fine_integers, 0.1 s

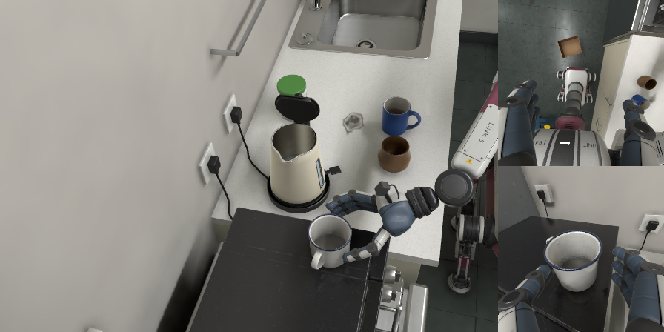R 714 -567 266, 36 -85 -39, -92 -39 0, 97, tips 0 -58 145, 23 56 147, 0 57 147, -23 56 147. L 388 -39 484, 0 0 -100, 0 -100 0, 126, tips 0 76 145, 23 -74 147, 0 -74 147, -23 -74 147. Camera 1272 -479 1172, -58 -28 -76, -28 95 -13
71421,-56716,26568,18385,-12152,12163,9718,0,-5832,14472,2303,5636,14657,0,5656,14657,-2303,5632,14681,38786,-3877,48390,-31411,-9,-2,12610,0,7572,14487,2303,-7407,14654,0,-7407,14654,-2303,-7408,14654

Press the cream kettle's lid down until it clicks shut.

68042,-54663,28511,18785,-12047,12005,9777,0,-5897,14472,2303,5709,14656,0,5677,14658,-2303,5670,14676,38763,-3862,48399,-31417,-12,-15,12610,0,7572,14487,2303,-7407,14654,0,-7407,14654,-2303,-7408,14654
